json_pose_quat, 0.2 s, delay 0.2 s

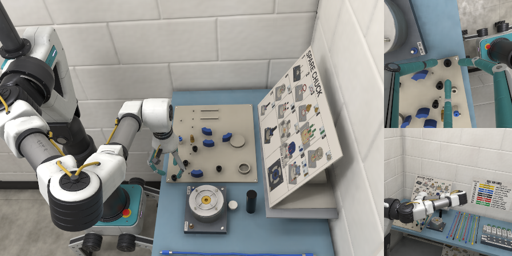R 395 -157 60, 0 0 -100, -73 68 0, 48, tips 0 -30 200, 26 15 200, -26 15 200. Base. Camera 591 -821 1073, -10 64 -76, 99 5 -9
{"arm": {"position": [0.395, -0.157, 0.060], "rotation": [0.002, 0.398, -0.917, 0.000], "gripper": 0.048, "thumb": [0.000, -0.030, 0.200], "index": [0.026, 0.015, 0.200], "middle": [-0.026, 0.015, 0.200]}, "base": [0.000, 0.000, 0.000]}

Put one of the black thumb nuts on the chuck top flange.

{"arm": {"position": [0.396, -0.157, 0.028], "rotation": [0.000, 0.402, -0.916, 0.003], "gripper": 0.029, "thumb": [0.000, -0.023, 0.199], "index": [0.018, 0.011, 0.199], "middle": [-0.019, 0.011, 0.199]}}
